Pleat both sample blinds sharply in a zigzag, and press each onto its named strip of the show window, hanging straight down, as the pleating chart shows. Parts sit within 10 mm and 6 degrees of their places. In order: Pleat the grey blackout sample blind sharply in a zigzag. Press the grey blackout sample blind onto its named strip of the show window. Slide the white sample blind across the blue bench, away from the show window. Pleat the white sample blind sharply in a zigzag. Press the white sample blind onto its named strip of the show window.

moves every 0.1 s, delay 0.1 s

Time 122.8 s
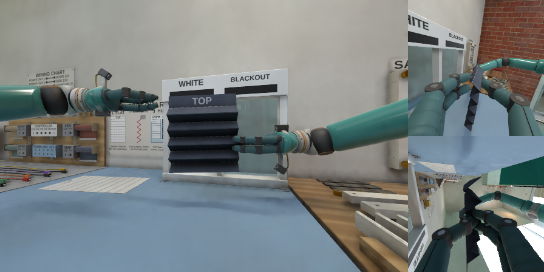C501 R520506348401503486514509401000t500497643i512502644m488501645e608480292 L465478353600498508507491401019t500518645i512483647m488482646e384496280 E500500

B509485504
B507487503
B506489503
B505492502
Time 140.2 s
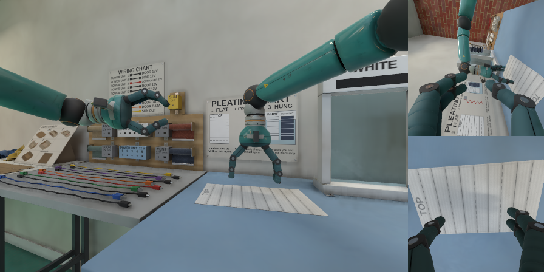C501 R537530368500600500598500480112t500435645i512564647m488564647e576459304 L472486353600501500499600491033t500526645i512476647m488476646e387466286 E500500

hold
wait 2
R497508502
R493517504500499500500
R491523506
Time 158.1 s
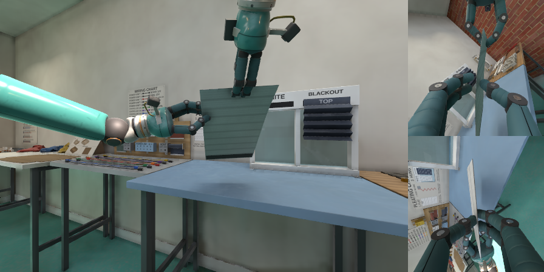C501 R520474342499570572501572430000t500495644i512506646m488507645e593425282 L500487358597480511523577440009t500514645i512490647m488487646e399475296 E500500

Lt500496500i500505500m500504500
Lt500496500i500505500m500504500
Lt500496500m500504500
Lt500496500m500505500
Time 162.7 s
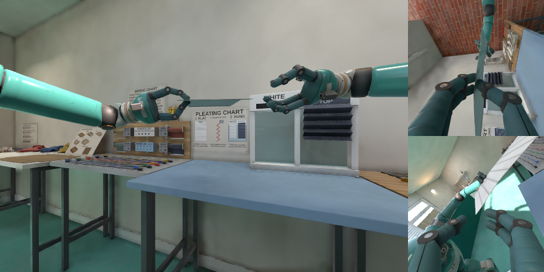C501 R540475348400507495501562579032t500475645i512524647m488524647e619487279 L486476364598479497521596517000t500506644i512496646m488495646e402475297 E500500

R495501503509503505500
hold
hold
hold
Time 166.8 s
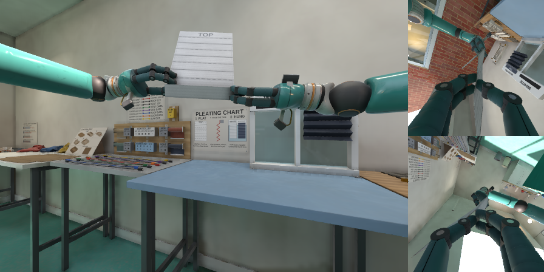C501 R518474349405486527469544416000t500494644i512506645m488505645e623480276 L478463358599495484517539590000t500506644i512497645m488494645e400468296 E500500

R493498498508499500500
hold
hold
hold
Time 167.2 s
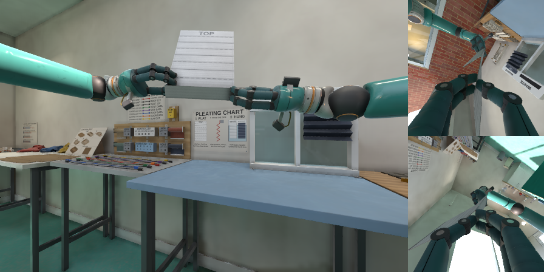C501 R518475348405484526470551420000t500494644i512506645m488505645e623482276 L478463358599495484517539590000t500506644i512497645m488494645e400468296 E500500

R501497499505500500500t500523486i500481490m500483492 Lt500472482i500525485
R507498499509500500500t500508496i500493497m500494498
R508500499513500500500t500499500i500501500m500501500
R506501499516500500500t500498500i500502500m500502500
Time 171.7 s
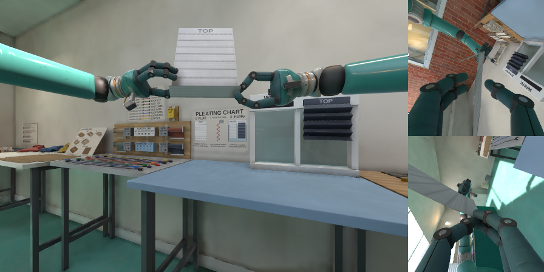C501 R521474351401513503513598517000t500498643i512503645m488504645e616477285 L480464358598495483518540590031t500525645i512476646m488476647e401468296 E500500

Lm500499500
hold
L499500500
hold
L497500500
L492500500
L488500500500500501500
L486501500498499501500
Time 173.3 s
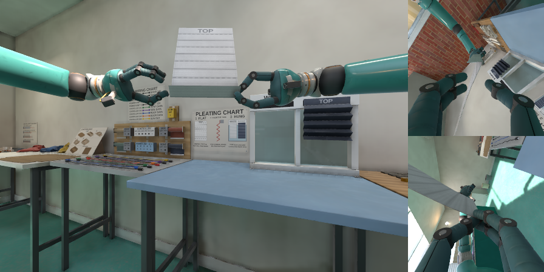C501 R521474351401513503513598517000t500498643i512503645m488504645e616477285 L470468357600500498501567574031t500525645i512476646m488476647e388465287 E500500

hold
L500500500
hold
hold
L503497500511494504500t500495500i500505500m500505500
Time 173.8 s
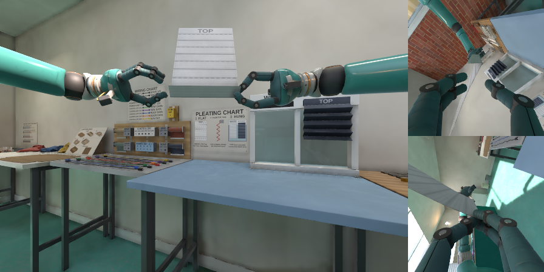C501 R521474351401513503513598517000t500498643i512503645m488504645e616477285 L470468357600501499500569573031t500525645i512476646m488476647e388465286 E500500

L506493500522486509500
L507490499528482511500t500495500m500505500e480482474
L508491498528482511500t500495500i500505500m500505500e482484475
L510495499518488507500t500495500i500505500m500505500
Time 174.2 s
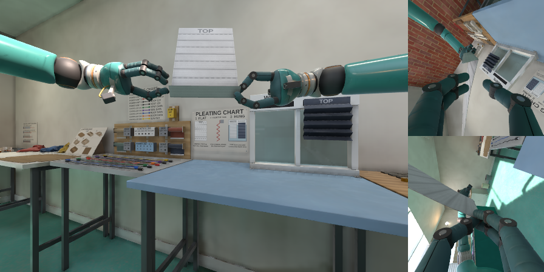C501 R521474351401513503513598517000t500498643i512503645m488504645e616478284 L472466357597510521477541588022t500520645i512481646m488481647e380459277 E500500

R500502500499500500500 L512500501t500495500m500505500
L511499501t500495500i500505500m500505500
L507500500t500495500i500505500m500505500
R500500500 Lt500495500i500505500m500505500
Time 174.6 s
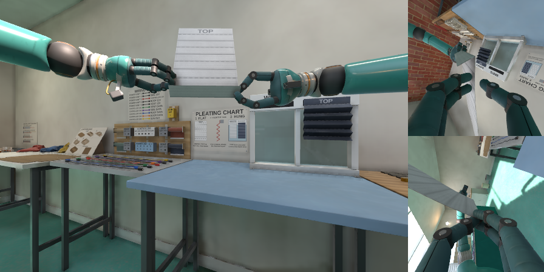C501 R521474351401513503513598516000t500498643i512503645m488504645e616477284 L477465357595512529469530590010t500514645i512486646m488487647e381458278 E500500

Lt500495500i500505500m500505500
Lt500495500i500505500m500505500
Lt500495500i500505500m500505500
Lt500499499i500501499m500501499
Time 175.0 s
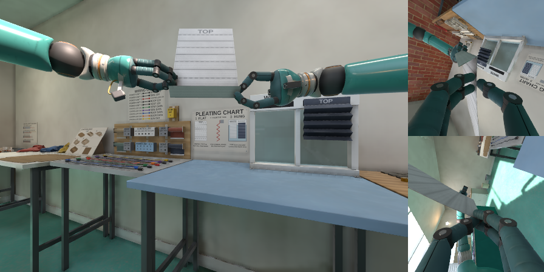C501 R521474351401513503513598516000t500498643i512503645m488504645e616477284 L477465357595512529469531590000t500509646i512491647m488492647e381458278 E500500

Lt500487493i500510495m500510495
L500501500497500500500t500475484i500519489m500519489
L500502501492500500500t500468477i500526485m500525485
R501501499 L500502502485500500500t500470479i500525486
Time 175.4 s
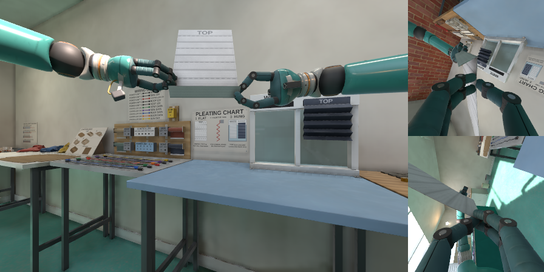C501 R521474351401513503513598516000t500498643i512503645m488504645e616477285 L477465357595513528469535588000t500506644i512493645m488494645e381457278 E500500

R501502499499500500500t500518489i500482490 L500503503479499500500m500524487
R501503499 L501505504471499500500i500524487
R501504498499500500500 L501507504464500500500
R501504498498499500500t500521487i500479488m500484491 L500509504459500501500
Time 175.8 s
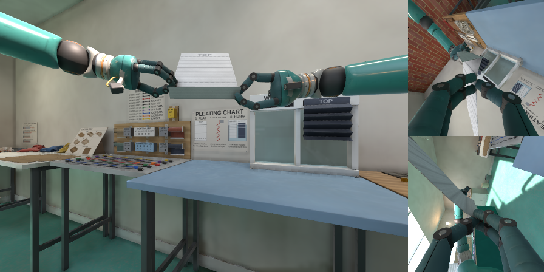C501 R521476351401513503513598515000t500498644i512503645m488503645e616478284 L477467358595523520470568567000t500506644i512493645m488494645e386452281 E500500

R501504498t500524484i500477486m500481489 L500510503455499501500e522486516
R501504498499500499500t500527481i500475484m500479487 L501512502451499500500e525488517
R501504497498500499500m500479488 L501513501448499500500e527497521
R501505497e502497498 L501513499447500501500e527504521
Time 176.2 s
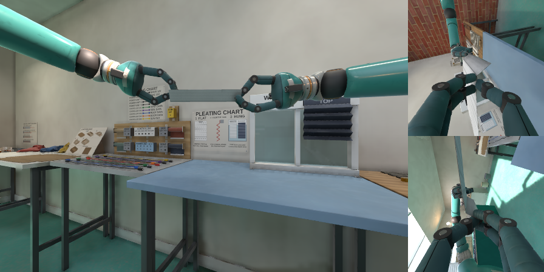C501 R521477350401514502514598512000t500498643i512503645m488503644e616478284 L478472359595531501469595505000t500506644i512493645m488494645e396448289 E500500

R501506498498500500500 L500514498448500501500e526509520
R501503498498500500500 L500513497450499500500e523512519
R501505498t500522486i500479488m500483491 L500514495452499500500
R501503498499500500500t500521487m500484491 L501509494457500500500
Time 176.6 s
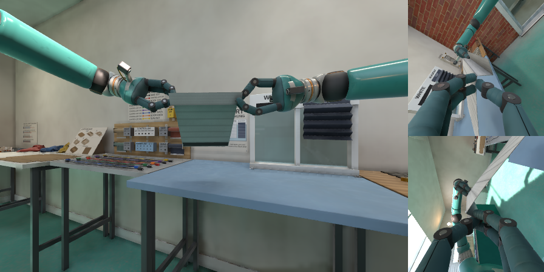C501 R522479348401514501514599510000t500498643i512503645m488503645e617478283 L478477357595523481470573439000t500506644i512493645m488494645e405453296 E500500

R501505498t500518489i500482490m500487493 L500511494461500500500
R501503499499499500500 L500507495468500500500
R501502499 L501505496474500500500
R501501499499500500500m500486493 L503504497482501501500
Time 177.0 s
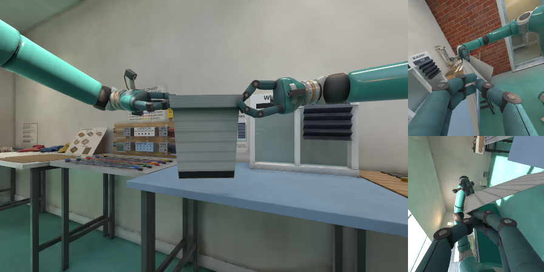C501 R522481348401514500514599508000t500498644i512503645m488503645e617478283 L478480355596511472470536411000t500506644i512494645m488494645e408459299 E500500

Rt500520488i500480489m500485492 L505503498489501500500
R500501500t500523485i500477486m500483490 L509501499495500500500
Rt500525482i500475484m500481489 L513500499
Rt500526481i500474483 L513499499
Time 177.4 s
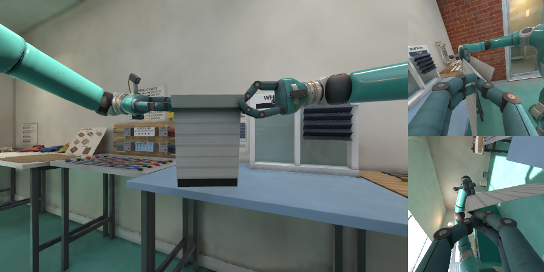C501 R523481348401515501515599507000t500498643i512503645m488502644e618478282 L480481355596508472471526408000t500506644i512494645m488494645e409460300 E500500

Rt500526482m500481489 L513499498501501500500
R493499499 L511499498504501500500
Rt500527480i500476486m500480488 L510499498508501500500
L509499499511501500500
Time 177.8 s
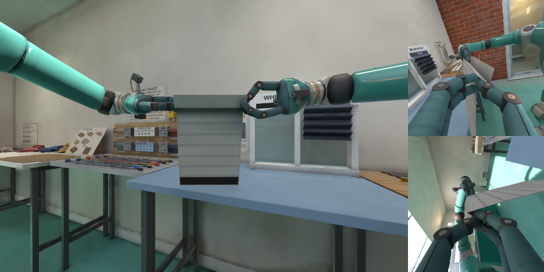C501 R524481348401515501515599507000t500499643i512503645m488502644e618478282 L481481355596510472471531409000t500506644i512494645m488494645e409460300 E500500

L509498499511501500500
L509498498507501500500
L509499498
hold
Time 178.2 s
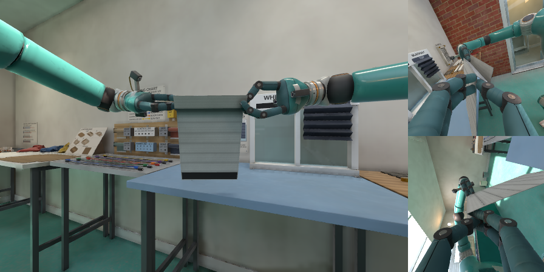C501 R524481348401515501515599507000t500500642i512503645m488502644e618478282 L481481355596513474471539413000t500506644i512494645m488494645e409459299 E500500

hold
L501499498505502500500t500477486i500518491m500518491e503495500
L495499498509502500500t500492496i500506497m500507497
L494498500513501500500t500501500i500499500m500499500
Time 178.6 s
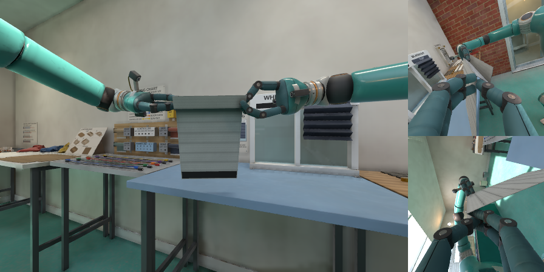C501 R523481348401515501515599507000t500499642i512503645m488502644e618478282 L479481355595514473470544416000t500507644i512493645m488494645e409458299 E500500

L495498501516500500500t500502500i500498500m500498500
R499500500t500522486i500480489m500483491 L497497501517500500500t500502500i500497500m500497500
Rt500518490i500483492m500486493 L499498501516500500500t500503499i500497500m500496500
Rt500518489 L499499500519498496500t500509500i500491501m500491501
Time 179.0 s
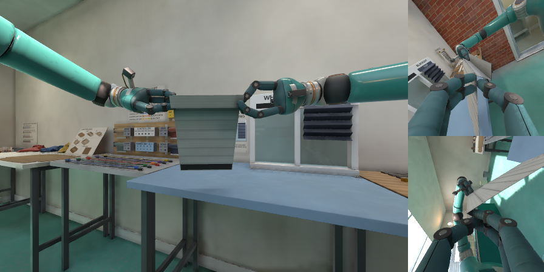C501 R522481348401515500515599507000t500499643i512503645m488503644e618478282 L478480355595520477470563428003t500510645i512490645m488491645e406456297 E500500

Ri500483491 L500499498525496490500i500491501
L499501496534494484500i500494501
L500501495542493481500m500497500
L500501495545493480500m500498500e476521487
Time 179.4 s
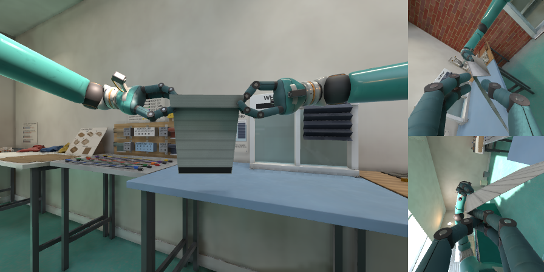C501 R522481348401514500514599507000t500499643i512503646m488503645e618478282 L478480354599507492491593465018t500518645i512482647m488483646e394460291 E500500

L500500496543493482500e484525493
L500501497532495486500e490523495
L500501498521497491500
L500500499511498495500
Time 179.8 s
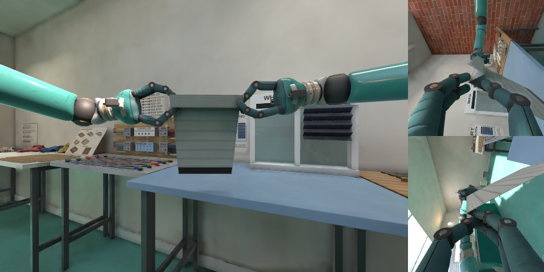C501 R522481348401514500514599507000t500499643i512503646m488503645e618478282 L478480353599488498512598514019t500519645i512482647m488482646e390469289 E500500

hold
hold
hold
hold
L501500498492500500500t500496500i500505500m500505500
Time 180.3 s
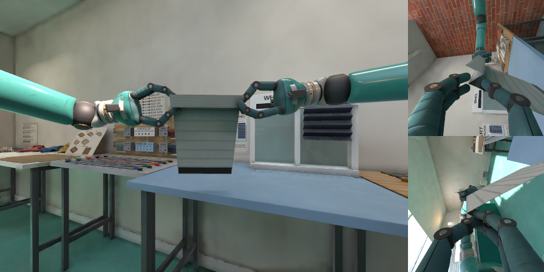C501 R522481348401514500514599507000t500499643i512503646m488503645e618478282 L478480353599486499514598517019t500519645i512482647m488482646e389470288 E500500

L501501496484500501500
L500501496485500501500i500505500
L500501498490500500500t500496501i500505500m500505500
L500501499495500500500t500496501i500505500m500505500
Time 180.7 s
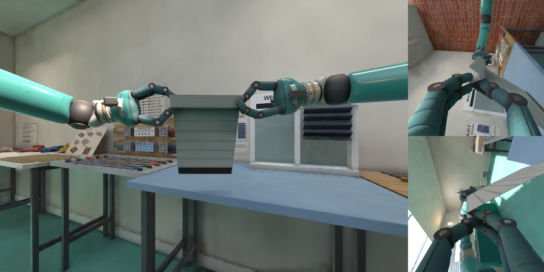C501 R522481348401514500514599507000t500499643i512503646m488503645e618478282 L479480352599487501513599498010t500514645i512488647m488487647e388468287 E500500

Lt500496500i500505500m500505500
L500500500t500495500i500505500m500505500
Lt500494500i500505500m500505500
Li500504500m500505500
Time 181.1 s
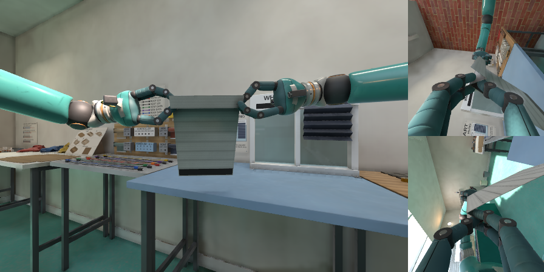C501 R522481348401514500514599507000t500499643i512503646m488503645e618478282 L479480352599487502513599496000t500509646i512493647m488493647e388468287 E500500

Lt500493497i500506498m500506498
Lt500483490i500515493m500514493
Lt500477486i500519490m500519490
Lt500477486i500519490m500519490
